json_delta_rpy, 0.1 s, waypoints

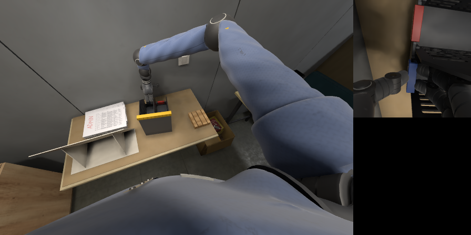R 791 153 1006, -8 6 -99, -99 -13 7, 8, tips 0 -16 175, 15 15 178, -15 13 178. Base. Head -5 56. Camera 130 -8 1730, 55 -5 -83, -9 -100 0

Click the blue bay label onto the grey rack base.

{"arm": {"position": {"x": 1.0, "y": -0.4, "z": -2.6}, "grip": 0.00, "thumb": {"thumb_x": 0.0, "thumb_y": 31.7, "thumb_z": -17.9}, "index": {"index_x": 0.0, "index_y": -26.0, "index_z": -12.6}, "middle": {"middle_x": 0.0, "middle_y": -27.9, "middle_z": -14.0}}}
